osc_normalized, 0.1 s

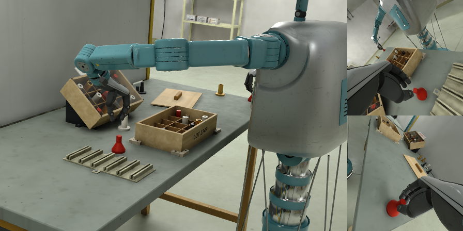R 468 -520 58, 0 0 -100, 57 82 0, 12, tips 15 34 125, 24 60 126, 6 61 125. L 439 470 133, 0 0 -100, 17 99 0, 15, tips 15 -31 125, 23 -62 125, 7 -62 125. Base. Camera -604 1565 628, 57 -76 -30, -78 -61 8

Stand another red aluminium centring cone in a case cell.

[-0.001, 0.032, 0.022, 0.000, 0.000, 0.000, 1.00, 0.000, 0.000, 0.000, 0.000, 0.000, 0.000, 0.000, 0.000, 0.000, 0.000, 0.000, 0.000, 0.000, 0.000, 0.000, 0.67, 0.000, 0.000, 0.000, 0.000, 0.000, 0.000, 0.000, 0.000, 0.000, 0.000, 0.000, 0.000]
